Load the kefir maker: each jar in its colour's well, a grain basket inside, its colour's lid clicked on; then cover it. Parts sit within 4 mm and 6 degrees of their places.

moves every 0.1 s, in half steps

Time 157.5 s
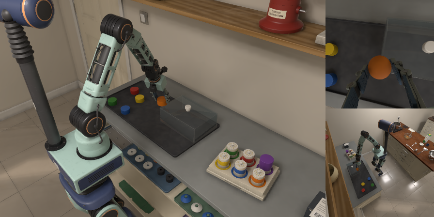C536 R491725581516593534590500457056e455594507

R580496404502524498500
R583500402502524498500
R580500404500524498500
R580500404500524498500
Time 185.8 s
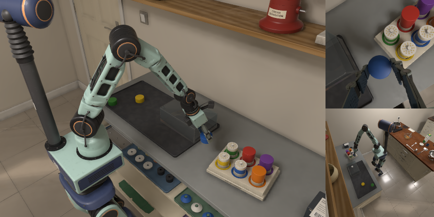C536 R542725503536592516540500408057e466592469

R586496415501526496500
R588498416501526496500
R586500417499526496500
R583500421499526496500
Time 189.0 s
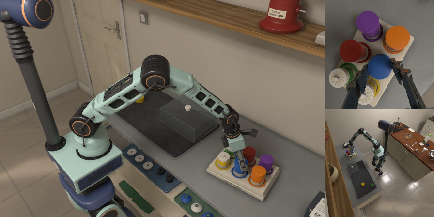C536 R575738474528596503510500400057e490614458

R498492500
R498490500
hold
hold
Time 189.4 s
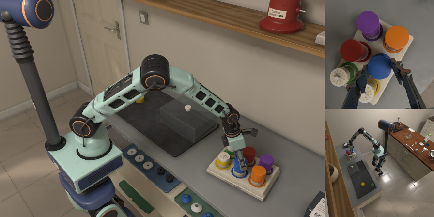C536 R575737474527596503509501400057e490613458

hold
R500502500
R500506500500500500512
R500506500
hold
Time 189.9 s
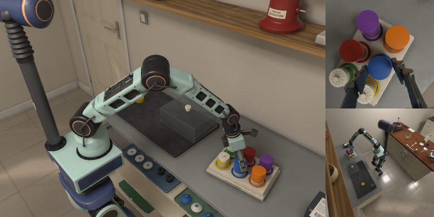C536 R575738474527596503509501400068e490614458

hold
hold
R500500500
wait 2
R500478500
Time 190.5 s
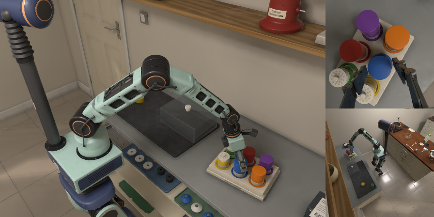C536 R575737474527596503509501400069e490614458

R498452502
R490428510500496500500
R477422524500492500500
R452442547500486500500
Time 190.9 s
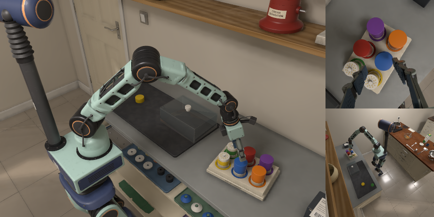C536 R571722478528596504514500401069e483606458

R427472571500480498500
R414496583500476498500
R409508586500472500500
R409514586500472500500e469476520
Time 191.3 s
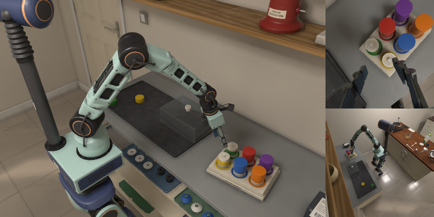C536 R555721493528596509530500404069e473596464

R409514588500472500503
R407512587502474500500
R407514589502474498500
R409514586502474498500
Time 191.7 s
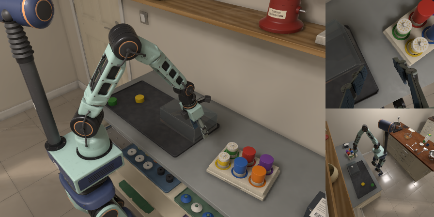C536 R532724516527595516551500414072e466592471

R409514586502472500500
R407512587502472500500
R407514589502472500500
R407514589502474500500
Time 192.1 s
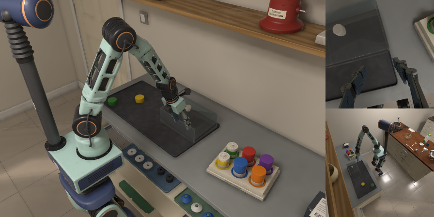C536 R512727535524595522568500426072e461589481

R407514587502474500500
R407514587502474498500
R407514587502472498500
R407512587502472500500
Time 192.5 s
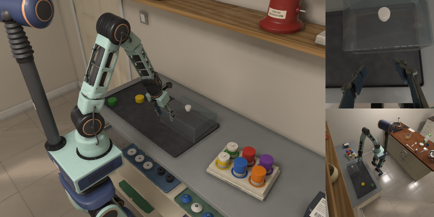C536 R492730555520594528581500442072e454589495

R407512585502474500500
R405514587502474500500
R405514587502472500500
R409512586502472498500
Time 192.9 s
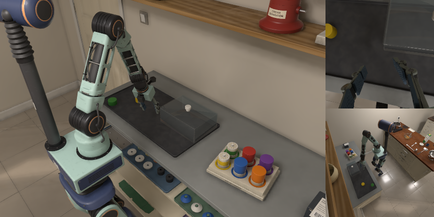C536 R471733574514594532592500460072e447591508

R407512587504472499503
R405512587504474501500
R407512585504474501500e486524548
R407512585502472500500e489528547
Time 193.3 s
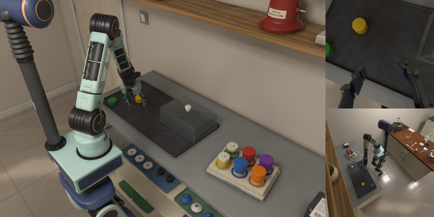C536 R451736594508593536598500479075e441596520

R409512586502474500500e486532548
R407512585504474501500e490534549
R407512585504472501500e493538547
R407512587504472501500e494544550
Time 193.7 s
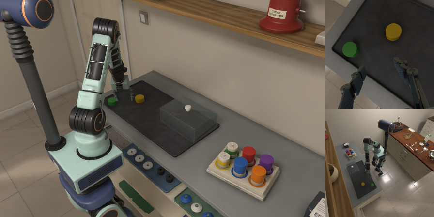C536 R431739613500593538600500500075e439604531

R407512585504474501500e496548548
R414510581504476501500e499550547
R420510576504476501500
R439506559504482501500
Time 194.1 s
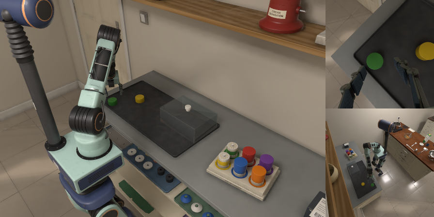C536 R412741631493592539598500518075e439615542

R460504539504488501500
R482502519
R495500505502498500500
hold
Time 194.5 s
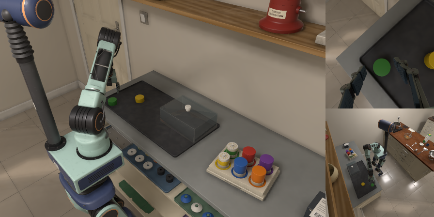C536 R409741635491591539598500522075e438620545

hold
R502520500
R502540500
R500552500
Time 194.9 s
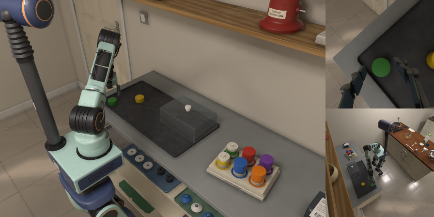C536 R409747635491591539598500522075e437622547

R500552500
R500546498
R500538500
R500520500
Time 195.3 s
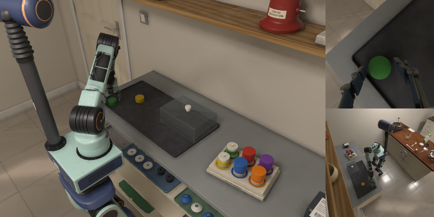C536 R409756635491591540598500522075e434627550

hold
hold
R500498500500500500472
hold
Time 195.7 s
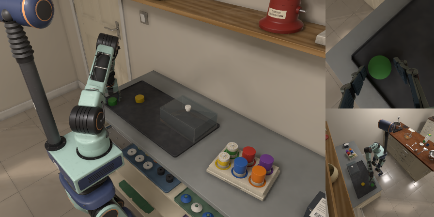C536 R409757634491591540598500522070e434628551

hold
hold
hold
hold
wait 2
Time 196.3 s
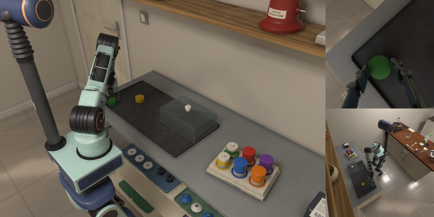C536 R409757634491591540598500522057e434628551

R500478498
R505452497
R522430484500506500500
R539426469500512500500
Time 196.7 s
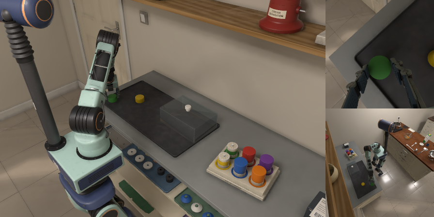C536 R411748633492591540598500520057e436621546

R566440448502520500500
R587460432502526500500
R597472424502530502500
R597476422500530500500
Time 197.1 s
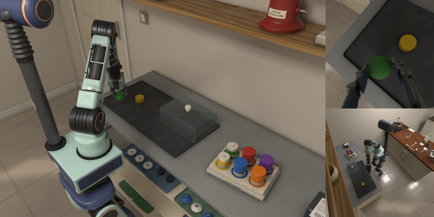C536 R428737619499590543600500502057e436606534

R599476422500530498500
R599476422500530498500
R599476422502530500500
R599478424502530500500
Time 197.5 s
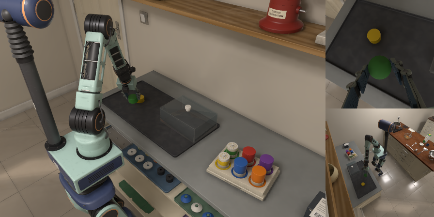C536 R450731601509589544598501479057e435596522

R599478424500530498500
R599478422500530498500
R599480422502530498500
R599484422502530498500
